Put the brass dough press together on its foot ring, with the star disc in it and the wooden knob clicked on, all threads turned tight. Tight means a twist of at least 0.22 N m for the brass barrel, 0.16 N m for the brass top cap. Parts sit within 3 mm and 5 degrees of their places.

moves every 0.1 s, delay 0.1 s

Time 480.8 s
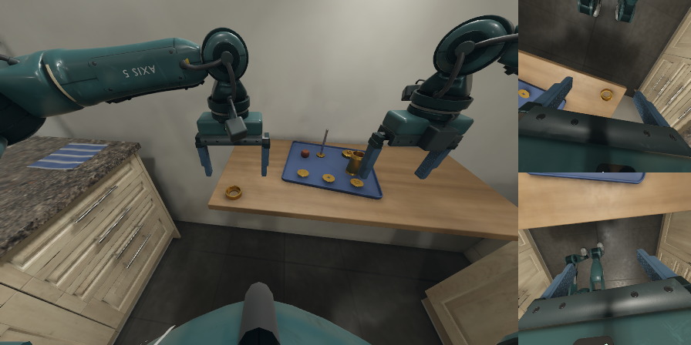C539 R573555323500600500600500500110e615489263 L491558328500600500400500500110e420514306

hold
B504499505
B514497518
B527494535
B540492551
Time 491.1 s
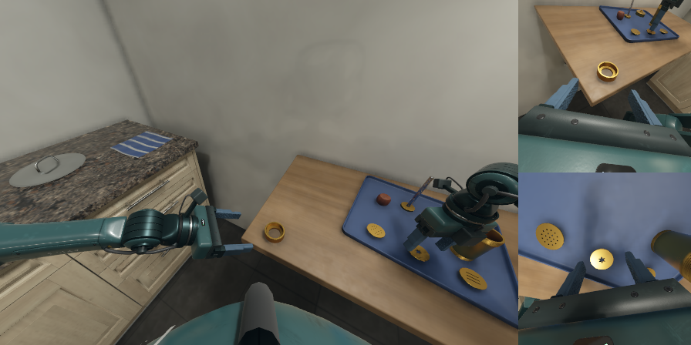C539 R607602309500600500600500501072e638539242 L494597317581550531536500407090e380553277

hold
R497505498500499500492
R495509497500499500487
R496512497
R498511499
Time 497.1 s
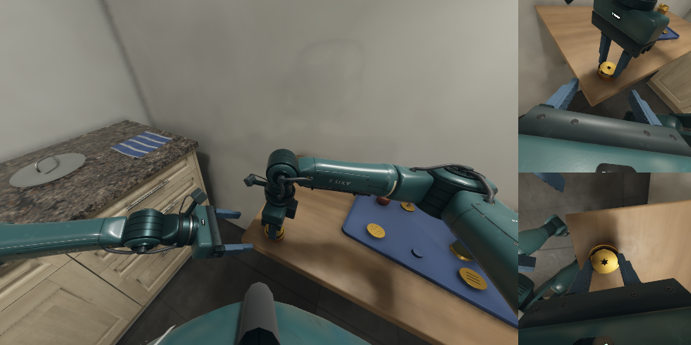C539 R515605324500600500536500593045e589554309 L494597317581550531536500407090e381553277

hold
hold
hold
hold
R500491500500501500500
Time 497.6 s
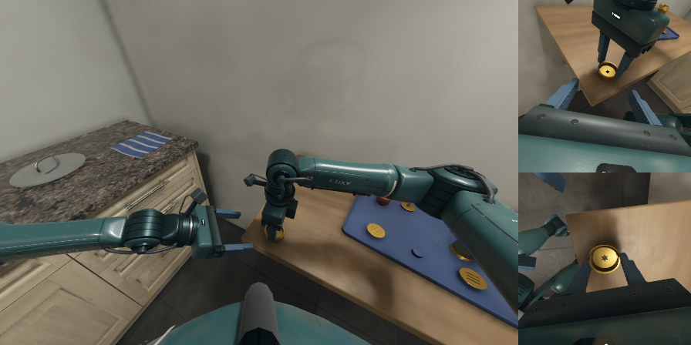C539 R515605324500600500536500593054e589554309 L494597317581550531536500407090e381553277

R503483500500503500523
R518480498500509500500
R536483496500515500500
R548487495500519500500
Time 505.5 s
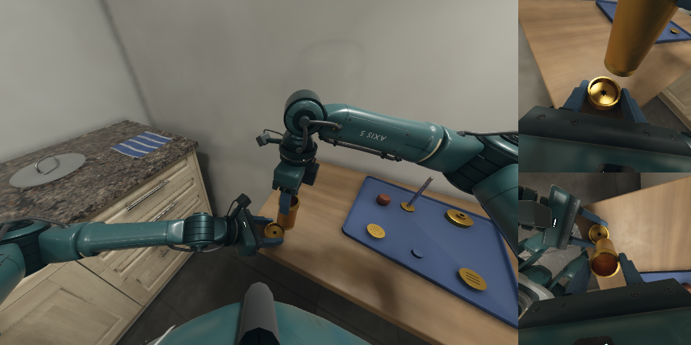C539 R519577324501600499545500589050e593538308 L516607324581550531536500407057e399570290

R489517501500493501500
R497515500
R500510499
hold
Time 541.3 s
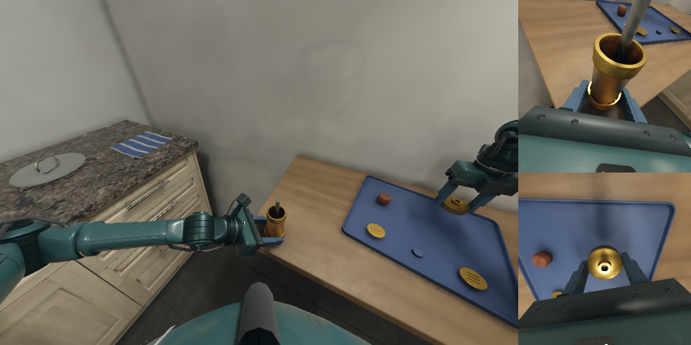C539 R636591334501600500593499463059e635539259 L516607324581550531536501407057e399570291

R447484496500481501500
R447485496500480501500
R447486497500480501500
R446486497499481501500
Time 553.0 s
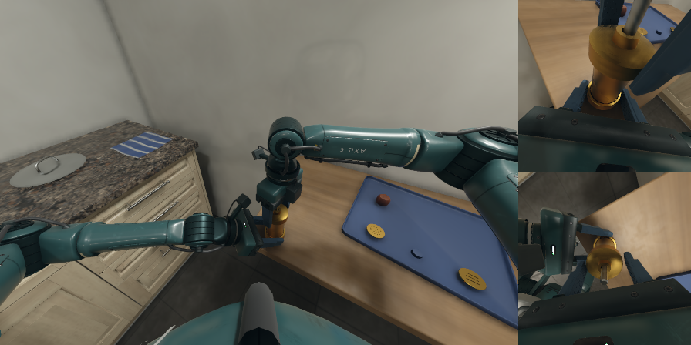C539 R515588323500600500558500581068e589536310 L516607324581550531536501407057e399570290

R500500500500480500500
hold
R500500500500499500500
R500500500500500500495
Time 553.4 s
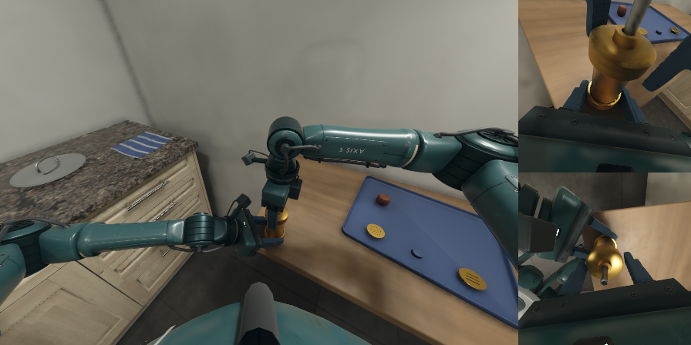C539 R515588323501600499536500593068e589537310 L516607324581550531536501407057e399570290

hold
R500500500500500500495
hold
R500500500500500500495
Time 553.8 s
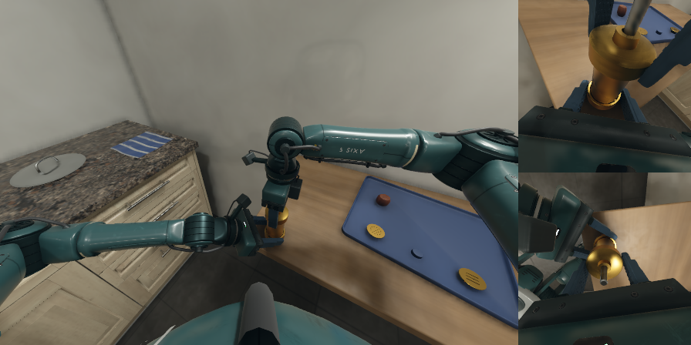C539 R515588323501600499536500593060e589537310 L516607324581550531536500407057e399570290

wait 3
R500500500500514500500
R500500499500529500500e499496500
R499500499500543500500
R499500499500551499500
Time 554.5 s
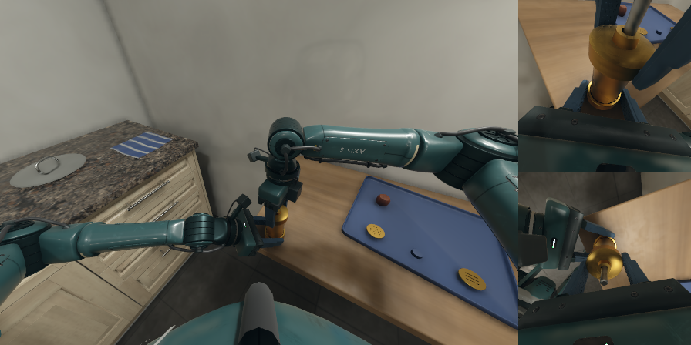C539 R515589323500600500560500580060e589537310 L516608324581550531536501407057e399570290

R499500499499556499500
R499500499499557500500e498495500
R499500499499558500500
R499500500500558499500
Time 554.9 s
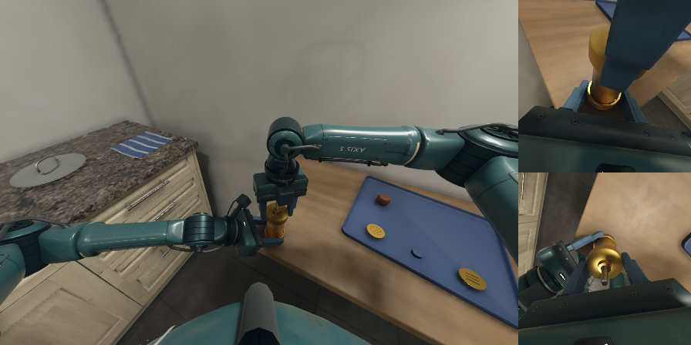C539 R515588323500600500599500512060e589535310 L516607324581550531536500407057e399570290

R499500500499558499500
R499500500499558499500
R499500500499558500500
R499500500500558499500
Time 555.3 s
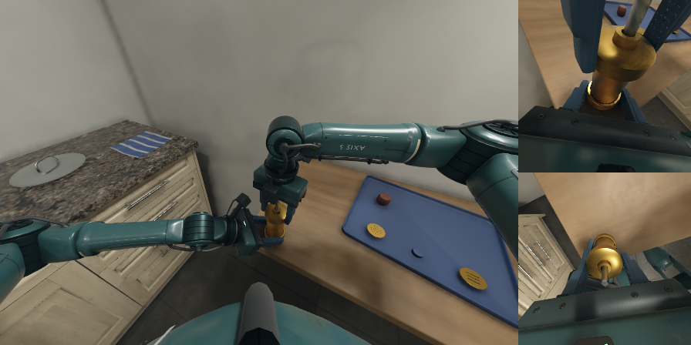C539 R515588323500600499575499434060e588534310 L516607324581550531536500407057e399570290

R500500500500558499500e498493500
R500500500499557499500
R500500500499557500500
R500500500499558500500
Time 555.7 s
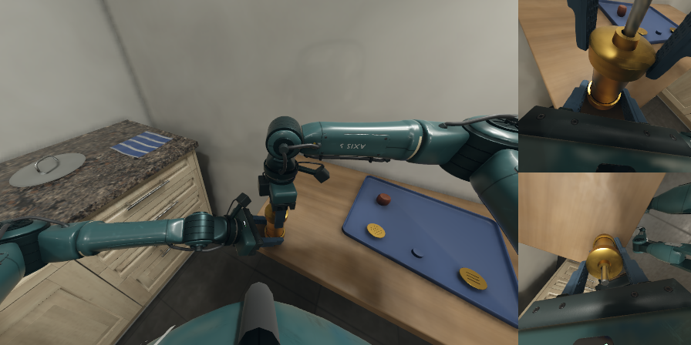C539 R515588324501600500502500400059e588532310 L516607324581550531536500407057e399570291

R500499500499558500500
R500499500498558500500
R500499500498558500500
R500499500499558500500e498495500
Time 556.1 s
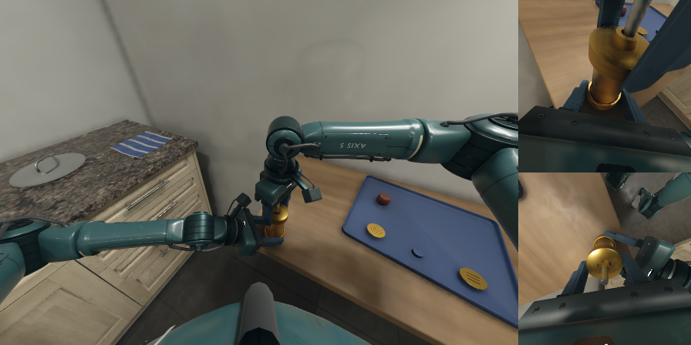C539 R515588324501600500426500432060e588531310 L516607324581550531536500407057e399570291

R500499500499557500500
R500499500500557500500
R500499500500558500500e500494499
R500499500500558500500
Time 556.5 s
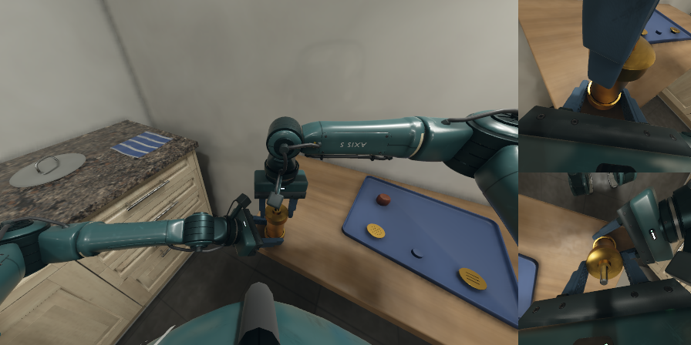C539 R515588324501600500400501509059e588530310 L516607324581550531536500407057e399570290

R500499500499558500500
R500499500499557499500
R500499500499558499500
R500499499499556499500e499492499
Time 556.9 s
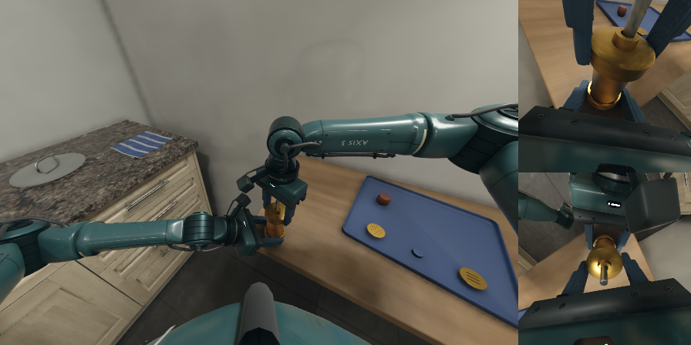C539 R515588324500600500440501580059e588527309 L516607324581550531536500407057e399570290

R501499499500548500500
R500499499499537500510e497485498
R500499499499521500509
Re497491499
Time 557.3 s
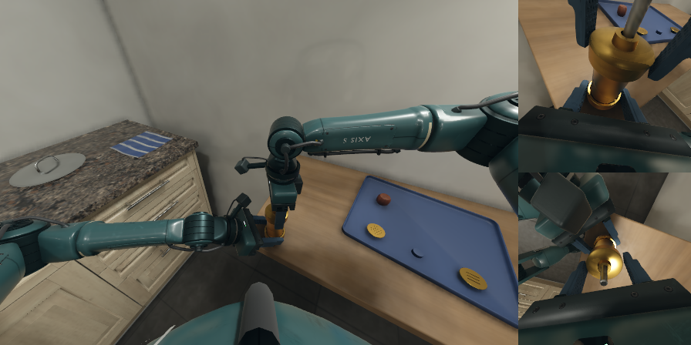C539 R515588324500600500499500600069e588524309 L516607324581550531536500407057e399570291

hold
R500500500500497500500
R500501500500485500500
R501501501500470500500
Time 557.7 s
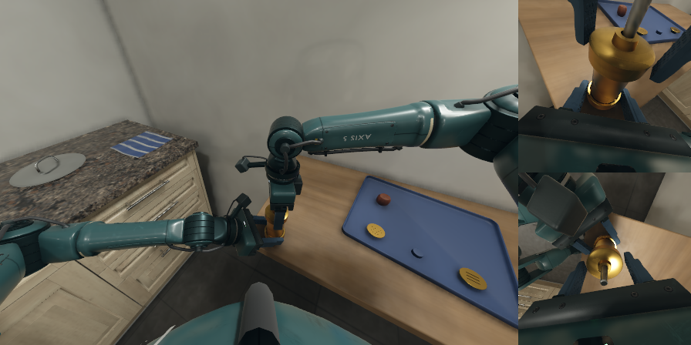C539 R515588323500600500498500600068e588521308 L516607324581550531536500407057e399570290

R501500501500456500500
R500499501501447500500
R499500500501443501500
R499501500500444501500
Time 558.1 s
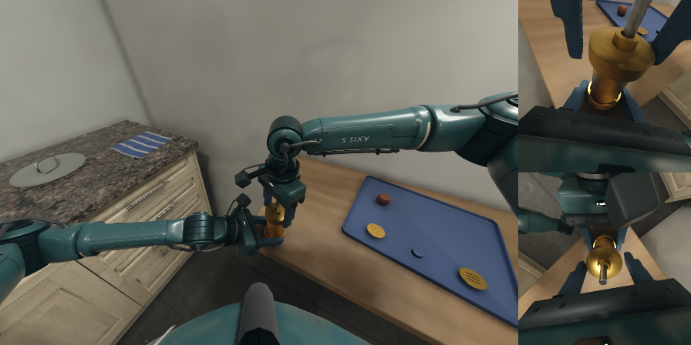C539 R515588324501600500437501577068e588524309 L516607324581550531536500407057e399570290

R499500501500451500500
R500500500501461500500
R500500500501477500500
hold
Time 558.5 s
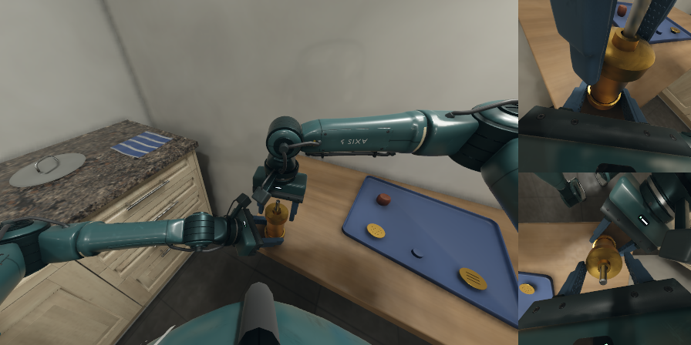C539 R515588324501600500403501523068e588526309 L516607324581550531536500407057e399570290

R500500500500499500500
R500500500500500500495
hold
R500500500500500500495
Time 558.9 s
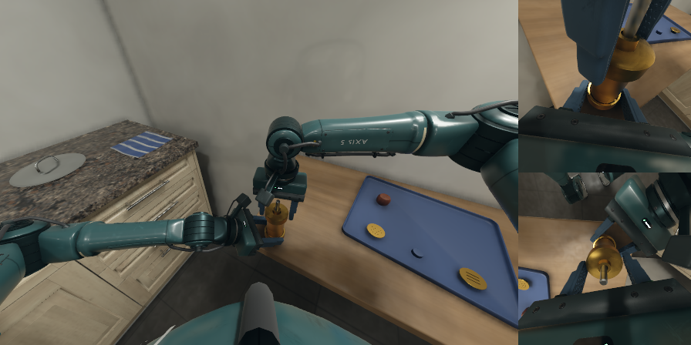C539 R515588324501600500402501520063e588526309 L516607324581550531536501407057e399570290

hold
R499500500500500501495
hold
R499500500500502500500
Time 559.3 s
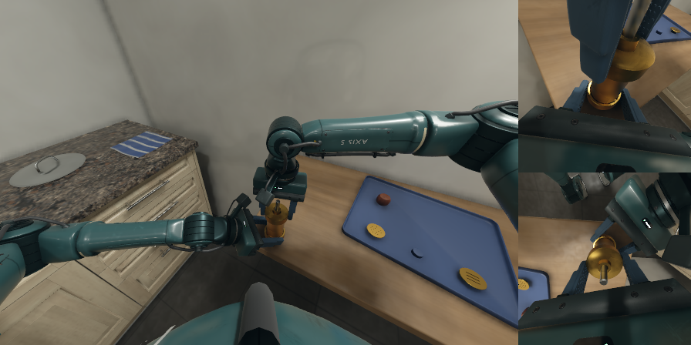C539 R515588324501600500402501520059e588526309 L516607324581550531536501407057e399570290

R500500500500511500500
R500500500500522500500e501495499
R500500500500535500500
R500500500500543500500
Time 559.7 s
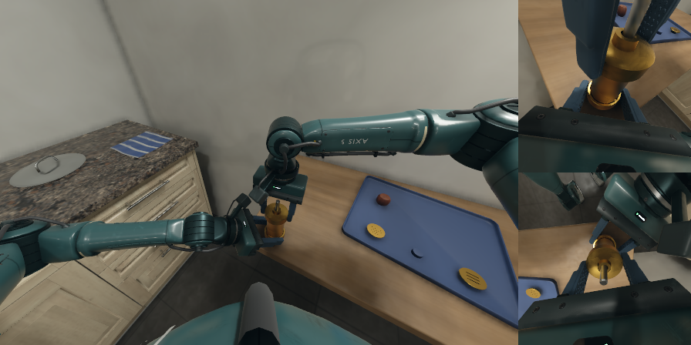C539 R515588324501600500409501541059e588526309 L516607324581550531536500407057e399570290

R500500500500540500500
R500500500499532500500
R500500500499529500500
R500500500500527500500
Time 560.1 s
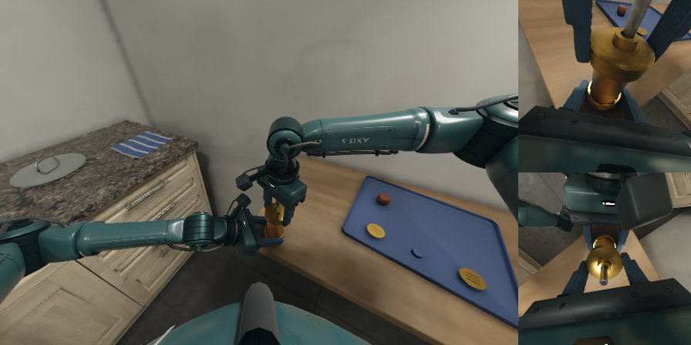C539 R515588324500600499442501582059e588524309 L516607324581550531535500406057e399570291

R500500500500518500500
hold
hold
hold
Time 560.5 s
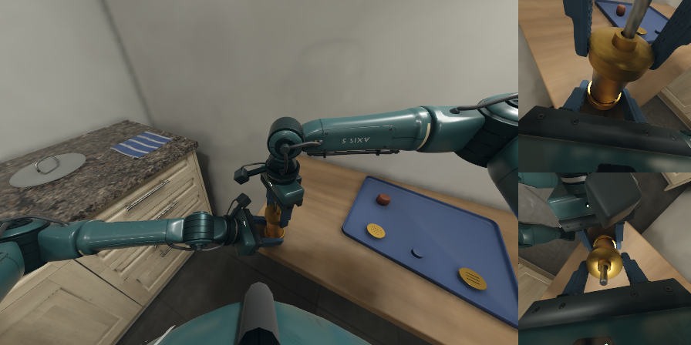C539 R515588324500600500459500591059e588524309 L516607324581550530535500406057e399569291

R500500500500501500513
hold
hold
hold
R500495500
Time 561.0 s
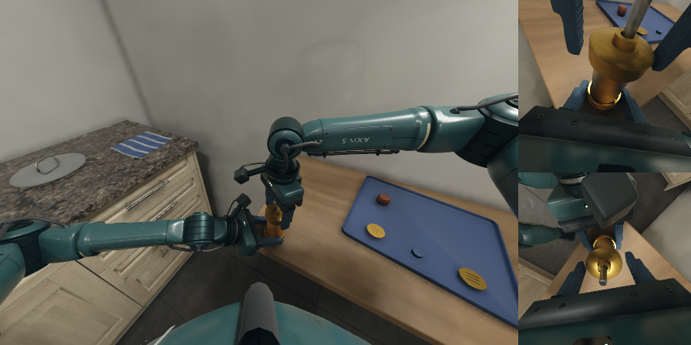C539 R515588324500600500460500592072e588524309 L516607324581550531536500407057e399570290

R500487500
R506480502500498500492
R518476506500494500500e515487490
R531482510500492500500
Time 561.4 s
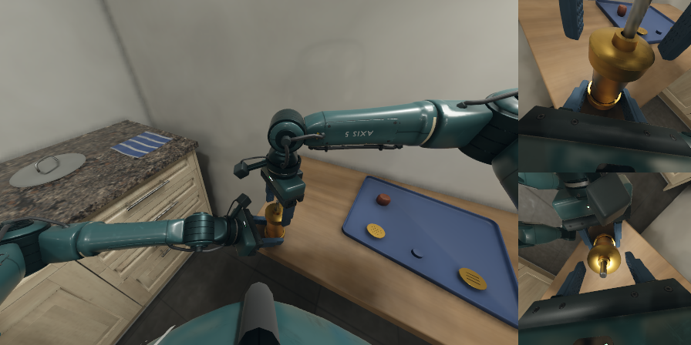C539 R516584324500600500459500591071e589522308 L516607324581550531536500407057e399570290

R542496513500492500500
R548508514500493500500
R550512515500493499500
R549512515500493499500
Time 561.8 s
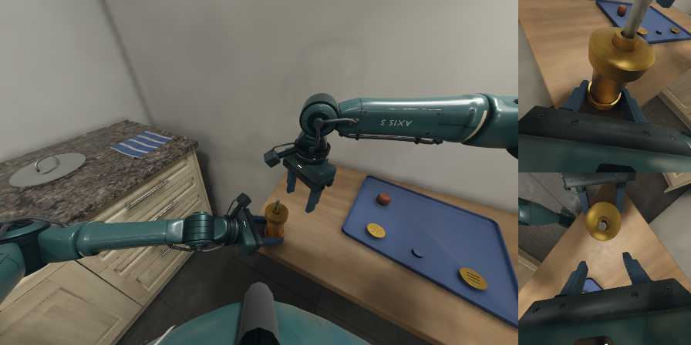C539 R532580329500600500449500586064e602521301 L516607324581550531536500407057e399570290

R549511515500493500500
R550511514500493500500
R550511515501493499500
R550511515501493499500
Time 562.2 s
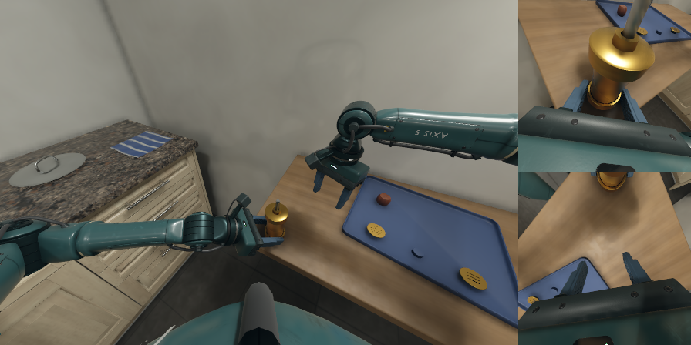C539 R553585335500600499440501580064e614527293 L516607324581550531536500407057e399570290

R550511515500493499500e517506482
R550511515500493500500e515504482
R549511515501493500500
R549510515501493499500
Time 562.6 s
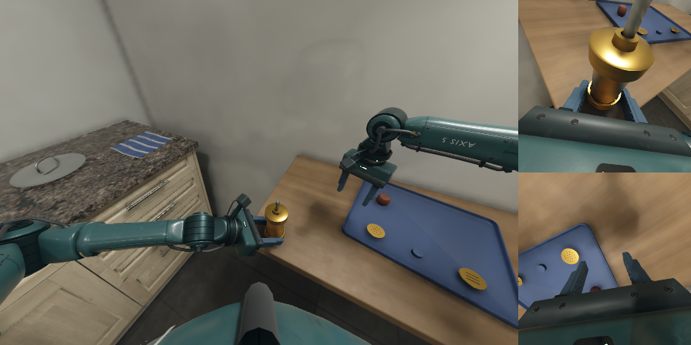C539 R574590342500600499433501574064e622530285 L516607324581550531536500407057e399570290

R550510514500493499500
R548511514500493499500
R545511513500493500500
R537508511500494500500
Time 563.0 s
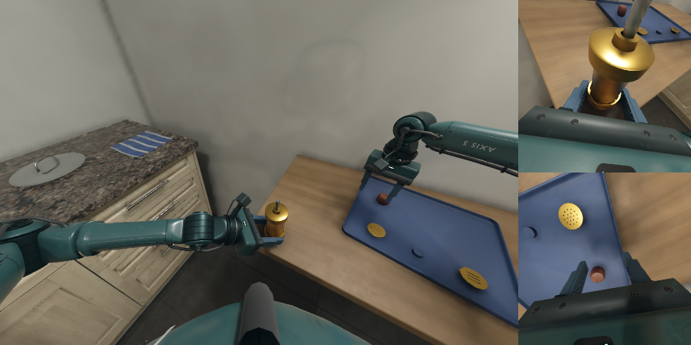C539 R594594348500600499425501567064e625532280 L516606324581550531536500407057e399570290

R527505508500496499500
R515503505501498499500
R506501502
hold
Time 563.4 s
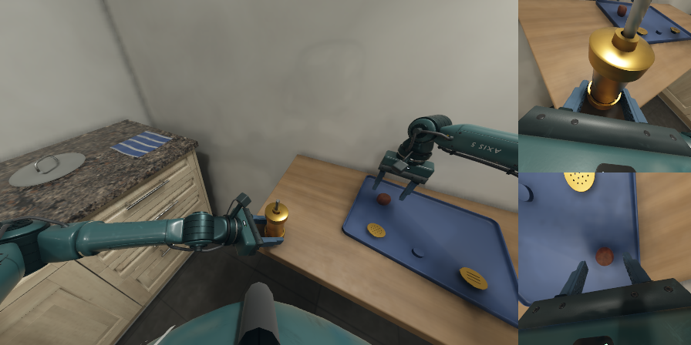C539 R606596351500600499421501562064e626534280 L516606324581550531536500407057e399570290

R500500501
hold
hold
hold
R500508500500500500487
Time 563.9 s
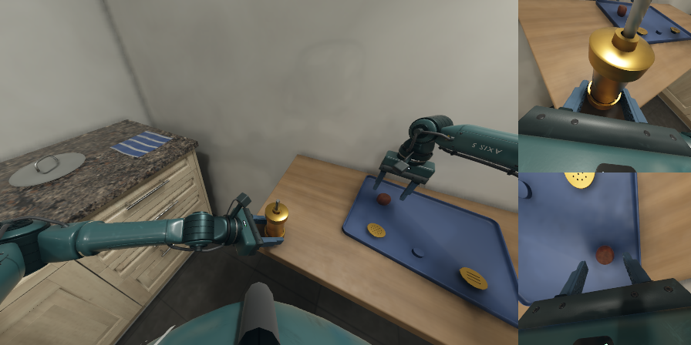C539 R606596352500600500421500562064e626534280 L516606324581550531536500407057e399570291

R500515501
R501519501
R501518500
R500518499
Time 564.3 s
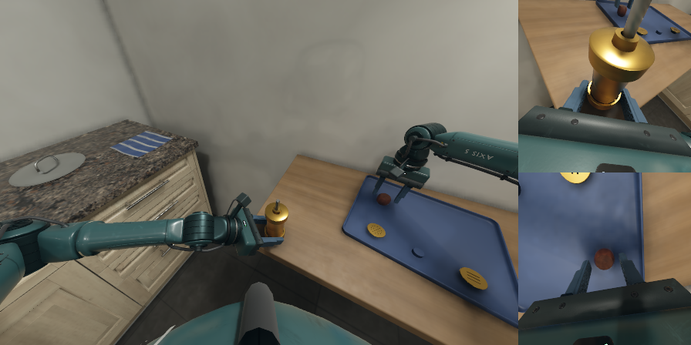C539 R607602352500600500421500562051e625536280 L516606324581550531536500407057e399570290

R500515500e498501503
R500509500
hold
hold
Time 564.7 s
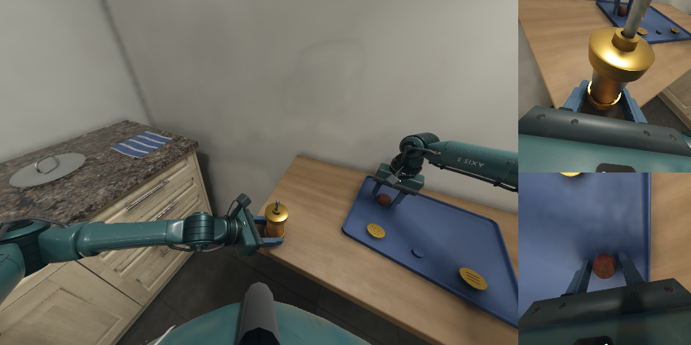C539 R607608352500600500421500562051e625537281 L516607324581550531536500407057e399570290

R500500500500500500479
hold
hold
hold
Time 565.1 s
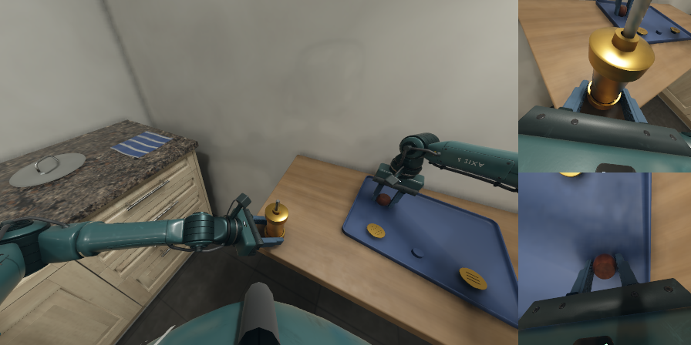C539 R607608352500600500421500562038e625537281 L516607324581550531536500407057e399570290

hold
hold
R500500500500500500492
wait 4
R500491500
R497481499
R483474495
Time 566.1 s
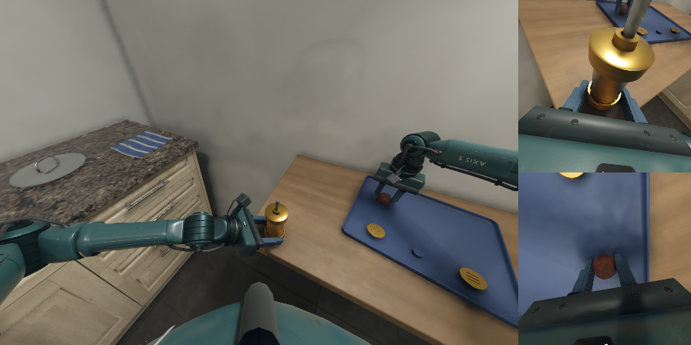C539 R606606352500600500421500562037e625537281 L516607324581550531536500407057e399570290

R468474491
R457475488
R453476486
R451476485
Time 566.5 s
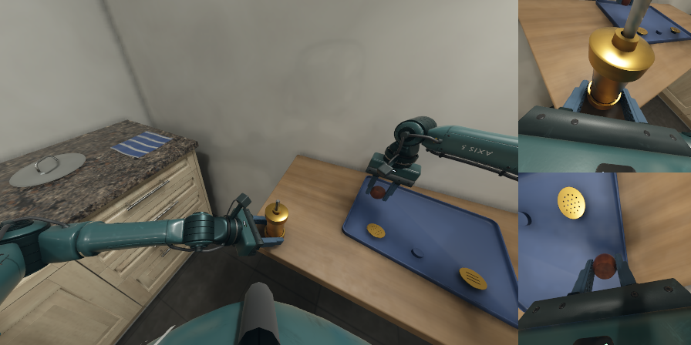C539 R593595348501600500421501562037e625533280 L516607324581550531536500407057e399570290

R451477486499500501500
R451477486e488487514
R452477486e487485514
R452476486e485485515
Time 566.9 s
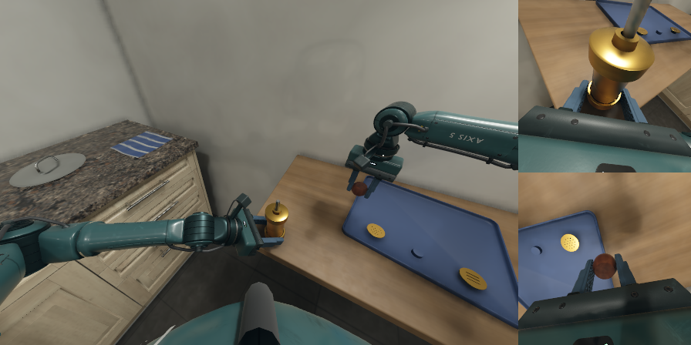C539 R572585342501600500421501562037e622529284 L516607324581550531536500407057e399570290

R452477485
R451477485
R452477486
R452476486
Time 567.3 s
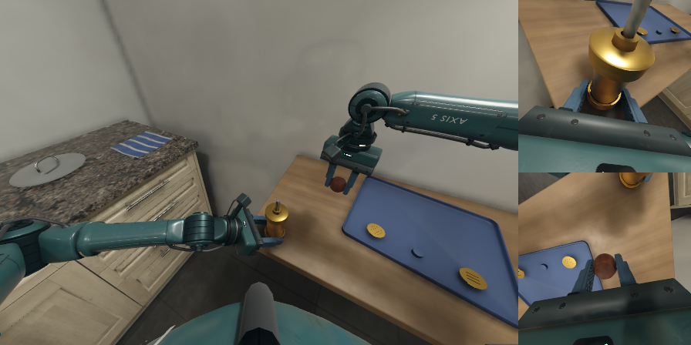C539 R552575335501600500421501562037e614523292 L516607324581550531536501407057e399570290

R452476486
R451477486e470481516
R452477486500500501500e466480515
R454478486
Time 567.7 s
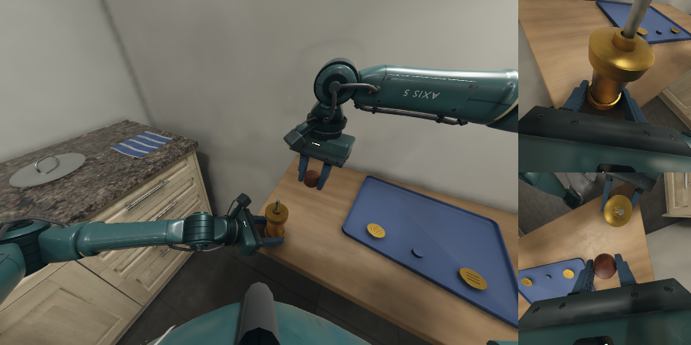C539 R532566329501600500421501562037e602516299 L516607324581550531536501407057e399570290

R458481487
R469491490
R481500494499500501500
R491503498
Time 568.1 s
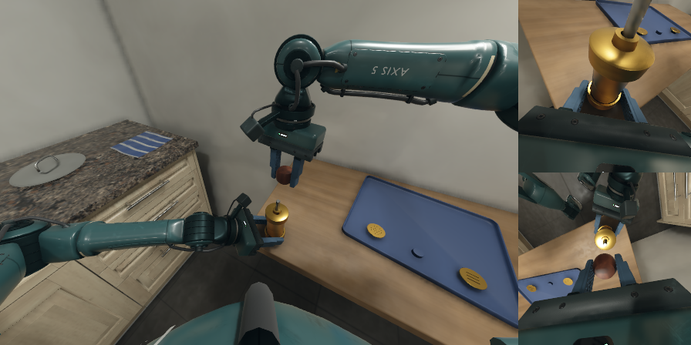C539 R517560324501600500421501562037e589510304 L516607324581550531536500407057e399570291

hold
R499500500
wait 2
R501506499
R501513499
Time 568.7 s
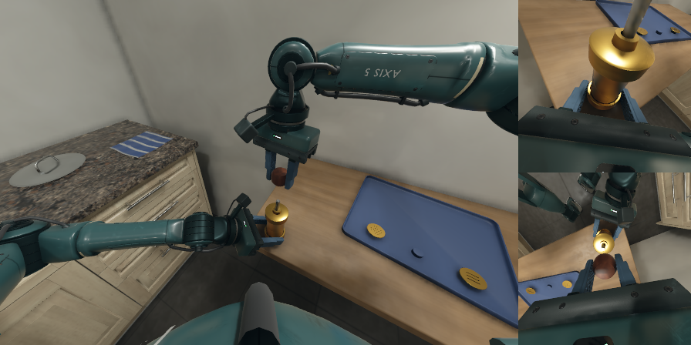C539 R515560324500600499421501562037e587510305 L516607324581550531536501407057e399570290

R501521498
R500524498
R500521498
R500514499
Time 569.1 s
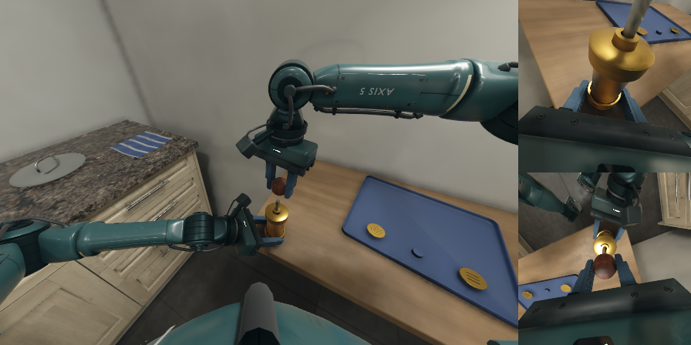C539 R515568323500600499421501562037e588514306 L516607324581550531536501407057e399570290

R500508500
R500503500
hold
hold
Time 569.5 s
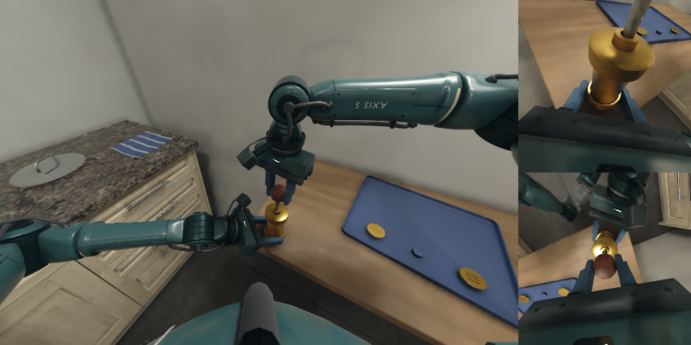C539 R515572323500600499421501562037e588516307 L516607324581550531536501407057e399570290

hold
R500502500
R500505500
R500507500
R500506500
